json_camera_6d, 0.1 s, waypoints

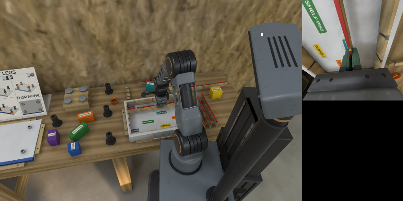R 55 29 1205, 0 69 73, -20 -71 67, 4. Base. Camera 957, -1 -69 -73
{"arm": {"position": [0.055, 0.029, 1.205], "rotation": [-0.980, 0.144, -0.138, -0.200, -0.713, 0.672], "gripper": 0.004}, "base": [0.000, 0.000, 0.000]}

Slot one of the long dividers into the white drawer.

{"arm": {"position": [0.055, 0.040, 1.216], "rotation": [-0.979, 0.132, -0.153, -0.200, -0.716, 0.669], "gripper": 0.000}, "base": [0.000, 0.000, 0.000]}
